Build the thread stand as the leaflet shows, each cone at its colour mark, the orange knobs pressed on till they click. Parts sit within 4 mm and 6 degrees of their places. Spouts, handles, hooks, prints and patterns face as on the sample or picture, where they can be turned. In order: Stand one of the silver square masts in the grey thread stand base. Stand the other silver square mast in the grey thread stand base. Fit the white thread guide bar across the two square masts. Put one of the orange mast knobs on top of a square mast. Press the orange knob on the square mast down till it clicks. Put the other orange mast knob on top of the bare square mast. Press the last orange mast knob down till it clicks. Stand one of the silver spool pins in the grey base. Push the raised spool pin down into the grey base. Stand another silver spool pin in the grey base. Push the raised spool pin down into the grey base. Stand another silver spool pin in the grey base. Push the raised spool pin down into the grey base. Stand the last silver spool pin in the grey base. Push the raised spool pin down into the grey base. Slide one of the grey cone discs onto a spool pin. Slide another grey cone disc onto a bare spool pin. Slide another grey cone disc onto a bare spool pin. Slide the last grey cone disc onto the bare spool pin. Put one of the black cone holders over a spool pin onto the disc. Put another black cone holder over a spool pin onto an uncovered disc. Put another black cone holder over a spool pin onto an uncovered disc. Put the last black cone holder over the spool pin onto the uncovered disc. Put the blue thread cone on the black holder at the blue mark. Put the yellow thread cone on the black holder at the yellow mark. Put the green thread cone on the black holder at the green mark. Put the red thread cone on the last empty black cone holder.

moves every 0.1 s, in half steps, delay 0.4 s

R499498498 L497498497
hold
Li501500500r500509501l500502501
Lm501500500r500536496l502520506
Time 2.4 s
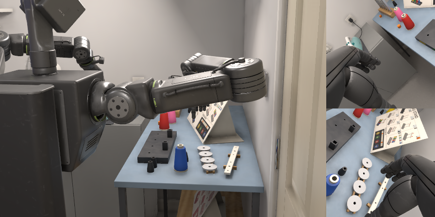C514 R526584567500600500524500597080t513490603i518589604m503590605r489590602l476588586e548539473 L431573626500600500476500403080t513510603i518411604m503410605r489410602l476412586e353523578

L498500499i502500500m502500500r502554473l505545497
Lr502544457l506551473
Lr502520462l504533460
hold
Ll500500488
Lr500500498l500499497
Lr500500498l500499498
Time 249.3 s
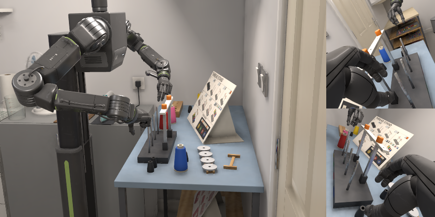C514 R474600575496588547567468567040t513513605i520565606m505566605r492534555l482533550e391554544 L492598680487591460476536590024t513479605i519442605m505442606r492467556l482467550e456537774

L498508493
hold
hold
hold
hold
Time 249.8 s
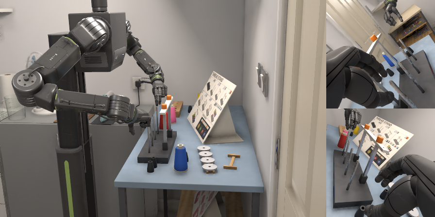C514 R474600575496588547567468567040t513513605i520565606m505566605r492534555l482533550e391554544 L490601674503590457483542589024t513479605i519442605m505442606r492467556l482467550e453543772

L499502504
L500506506
L500510506
L500514506
L500516506
L501520504
L501522504
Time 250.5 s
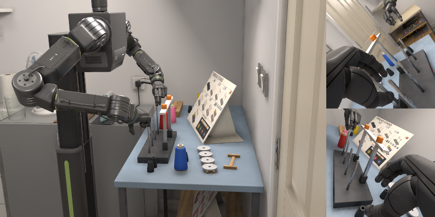C514 R474600575496588547567468567040t513513605i520565606m505566605r492534555l482533550e391554544 L490602674503590457483542589024t513479605i519442605m505442606r492467556l482467550e453543772

L500526506i500503500
L500530506
L500532506i500509499
L498530506i499512499
L500528506i499514498
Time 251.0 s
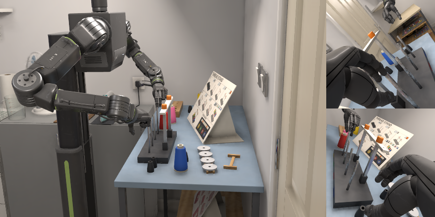C514 R474600574496588547567468567040t513513605i520565606m505566605r492534555l482533550e391554544 L490605675503590457483543589027t513479605i520437606m505442606r492467556l482467550e451546771

L499526504i498518498
L499522502506500500500i497521497
L499512502i497524497
L499502502i497526496
L501486502i498520495
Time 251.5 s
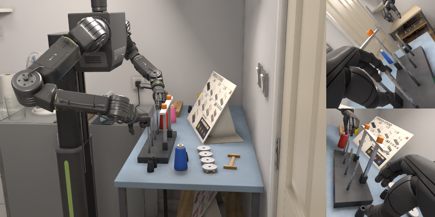C514 R474600575496588547567468567040t513513605i520565606m505566605r492534555l482533550e391554544 L490608676503589455483545588030t513479605i522430606m505442606r492467556l482467550e449548770

L499480504i498513496
L499484504i499507498
Li500495502
Li501488504
Li501487503
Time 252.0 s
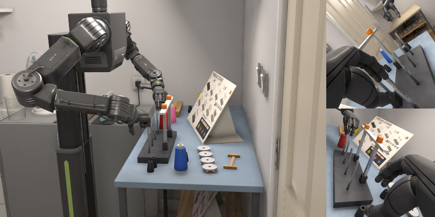C514 R474600574496588547567468567040t513513605i520565606m505566605r492534555l482533550e391554544 L490607676503590457483542589018t513479605i519454602m505442606r492467556l482467550e451546771

Li501492501
hold
R505502504t500495500i500506500m500505500 L500492500
R513504506500502500500t500489500i500511500m500510500 L502482501
R532512513498504501500t500485500i500515500m500515500 L511460497t500505500i500495500m500496499e512478508
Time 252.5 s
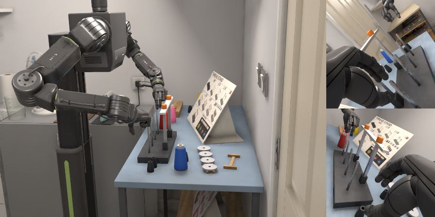C514 R474600575496588547567468567040t513513605i520565606m505566605r492534555l482533550e391554544 L490606676503591458483542589023t513479605i519445605m505442606r492467556l482467550e451545771

R556520524497508503500t500488500 L522436494502502499500t500508500i500492500m500492499e527468507
R582530535496512507500 L541412486502506499500m500493500
R602536543493518511500 L562398480505508497500
R617540549490522512500 L580396474507510498500
R624540555490528514500 L593404470507510496500t500501500
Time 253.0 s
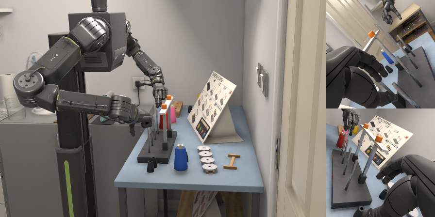C514 R477601576496589546568469567064t512501605i520578606m505578606r492534555l482533550e395556542 L491602676503591458483542589028t513481605i520440605m505440605r492467556l482467550e453542773

R627538558488530513500 L596420468507510496500
R629536560487532515500e613570535 L594440466507510498500
R632532557487534515500 L588452466505508497500
R635530552487534515500 L586452468505506497500
R634532547488532513500 L574454473503504497500
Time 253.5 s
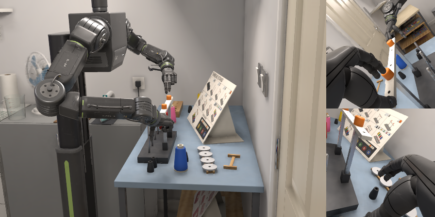C514 R499610585494590542578479558072t512497605i520581606m505582605r492534555l482533550e415565539 L506583671502592462490538592039t513487605i520435605m505434605r492467556l482467550e464546769

R628536546489528511500 L553460479502504499500
R610544545491524510500 L533472486
R587554547492520508500
R559554541494514507500
R536546535495510505500
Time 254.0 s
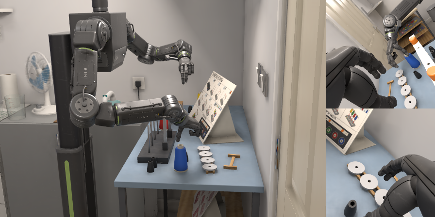C514 R526617595491593536591493541072t512497605i520581606m505582605r492534555l482533550e439578551 L524573665501594465495535594040t513487605i520435605m505434605r492467556l482467550e480555758

R519532522
R509516511498504499500
hold
R498502501
hold
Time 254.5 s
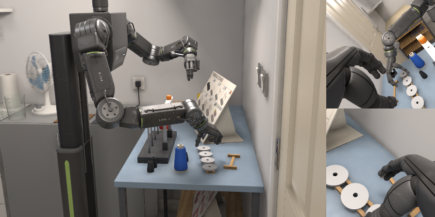C514 R541627603489594533595500530072t512497605i520581606m505582605r492534555l482533550e452582562 L527570664501594466496534594040t513487605i520435605m505434605r492467556l482467550e482555756

hold
L498498499
hold
hold
R499498498
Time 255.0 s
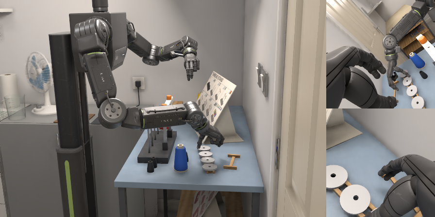C514 R541629604490594533596500529072t512497605i520581606m505582605r492534555l482533550e452582563 L527570664501594466496534594040t513487605i520435605m505434605r492467556l482467550e482555756

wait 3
R495506503
R493514509
R491528518
R489538524
R488544528
R489544526t500502500i500499500m500498500
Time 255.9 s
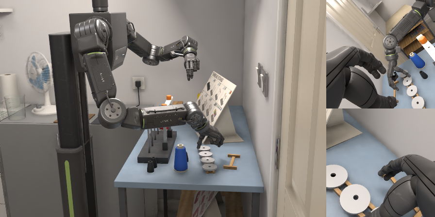C514 R541630604490594533596500529072t512497605i520581606m505582605r492534555l482533550e452583564 L527570664501594466496534594040t513487605i520435605m505434605r492467556l482467550e482555756

R492538523t500504500i500497500m500495500
R493528517t500504500
R495516509t500504500i500497500m500495500
Rt500504500i500497500m500495500
Rt500504500m500495500
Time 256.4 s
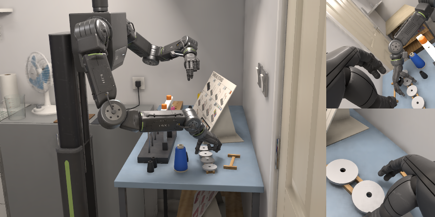C514 R539638610490594533596500529068t513499605i520580606m505580605r492534555l482533550e451585568 L527570664501594466496534594040t513487605i520435605m505434605r492467556l482467550e482555756

Rt500504500i500497500m500495500
Rt500504500i500497500m500495500
Rt500504500m500495500
Rt500504500i500497500m500495500
Rt500499500m500500499
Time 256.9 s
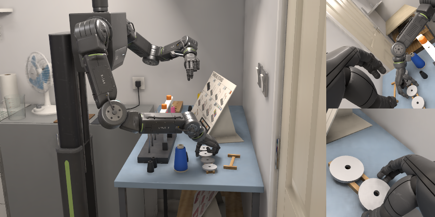C514 R539640611490594533596500529056t513505605i520575606m505572605r492534555l482533550e451585569 L527570664501594466496534594040t513487605i520435605m505434605r492467556l482467550e482555756

Ri500497500
Ri500497500
R498492499i500497500 L497502503502500499500
R498482499i500496500m500500501 L499508510504500499500
R498460499i500496500 L500518521511500499500
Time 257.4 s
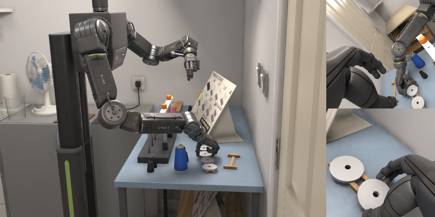C514 R539640611490594533596500529052t513506605i520571606m505570605r492534555l482533550e451585569 L527570664501594466496534594040t513487605i520435605m505434605r492467556l482467550e482555756

R496432499i500495500 L503528536518500501500
R496404499t500502500i500500499m500499500 L505538549527500501500
R496380499t500507500i500499499m500497499r500500499l500500499 L507546558535500501500
R498370501502500501500t501511500i500498500m500495499r500500497l501500498 L506550562539500500500
R498374499t501509500i500496500m500496499 L506548560539500500500
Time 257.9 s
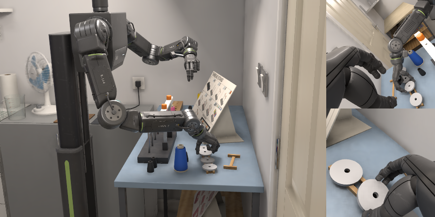C514 R539633611490594533596500529051t513504605i520566606m505570606r492534555l482533550e451585568 L527574668501596472496528596040t513487605i520435605m505434605r492467556l482467550e481554757

R498394499t501509499i500494499m500495499l501500498 L504542553531500500500
R498422499r500500498l501500498 L503530540523500500500
R498452499r500500498 L501520527
R498474499t500509500i499495500r500500498l500500498
hold
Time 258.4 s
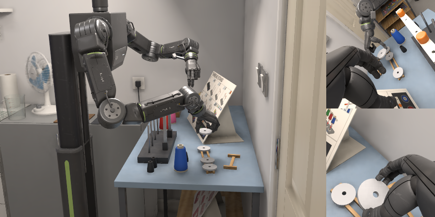C514 R539611611490594533596500529048t513507605i520567605m505568605r492534553l483533548e452582562 L529583680500600494496506600040t513487605i520435605m505434605r492467556l482467550e481550760

Rr500500498l500500498 L498500499502500501500
hold
hold
Rr500501498l500501499 L498498499 B500500499
B498501492
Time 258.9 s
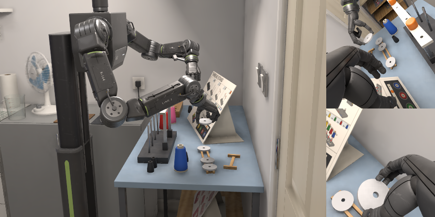C514 R539605611490594533596500529048t513507605i520567605m505568605r492534550l482533545e454581561 L529585683500600500496500600040t513487605i520435605m505434605r492467556l482467550e481549761

B495504479
B492507464
B489509451
B487511441
B485512433
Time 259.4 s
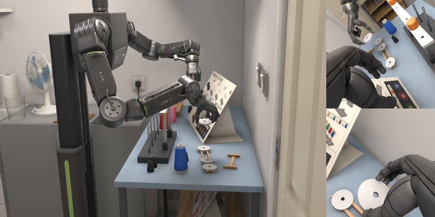C514 R537605608491594534596500526048t513507605i520567605m505568605r492535548l482534544e450581561 L530585681500600500499500600040t513487605i520435605m505434605r492467556l482467550e483549759

B485513429
B485513429
B485513432
B486511438
B489509447
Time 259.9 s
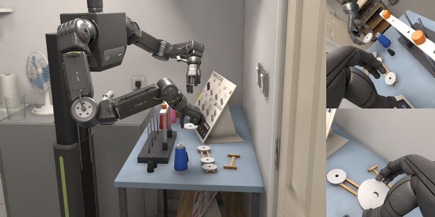C514 R516605589500594535600500501048t513507605i520567605m505568605r492535548l482534544e424581564 L527585661500600500524500597040t513487605i520435605m505434605r492467556l482467550e500549750

B491507459
B494505473
B498502488
hold
hold
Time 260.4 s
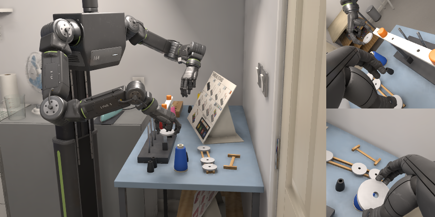C514 R498605578506594534598500482048t513507605i520567605m505568605r492535548l482534544e399581572 L522585647500600500542500591040t513487605i520435605m505434605r492467556l482467550e514549737

hold
hold
R495498503
hold
hold
